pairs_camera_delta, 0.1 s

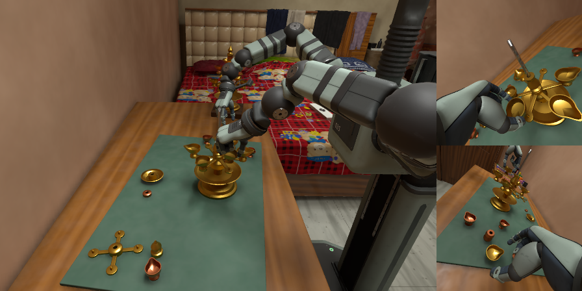R 41 -97 1076, 21 91 36, -55 41 -73, 35, tips 12 6 104, 12 72 105, 5 36 62, -8 34 55. L 30 18 705, -1 71 70, 99 11 -10, 22, tips 13 -15 104, 13 -61 105, 6 -38 52, -9 -36 47. Base. Camera 547, 2 -87 -50

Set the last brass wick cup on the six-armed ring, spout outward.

R: position x=-5 y=+11 z=-4 rotation rx=+0.0 ry=-3.4 rz=-2.0 grip=+1 thumb thumb_x=+0 thumb_y=+0 thumb_z=+0 index index_x=+0 index_y=+0 index_z=+0 middle middle_x=+0 middle_y=+0 middle_z=+0 ring ring_x=+0 ring_y=+0 ring_z=+0 | L: position x=+1 y=+10 z=+10 rotation rx=+0.0 ry=+0.1 rz=+0.0 grip=-15 thumb thumb_x=+1 thumb_y=-10 thumb_z=-2 index index_x=+1 index_y=+9 index_z=-2 middle middle_x=+0 middle_y=+0 middle_z=+0 ring ring_x=+0 ring_y=+0 ring_z=+0
